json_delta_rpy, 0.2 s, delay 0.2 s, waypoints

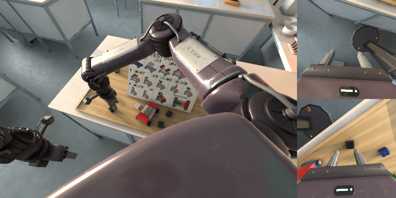R 494 -16 78, 0 0 -100, 97 26 0, 48. L 330 226 168, 0 0 -100, -63 -78 0, 74. Base. Head -30 59. Camera 115 -32 681, 44 -26 -86, -51 -86 0

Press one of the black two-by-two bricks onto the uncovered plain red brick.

{"right": {"position": {"x": 10.9, "y": 13.6, "z": -5.5}, "rotation": {"roll": 0.4, "pitch": 0.0, "yaw": -0.6}}, "left": {"position": {"x": -0.1, "y": -0.4, "z": 0.0}, "rotation": {"roll": 0.1, "pitch": 0.0, "yaw": 0.7}}, "base": {"forward": -0.1, "left": -0.1, "turn_left": 0.0}}
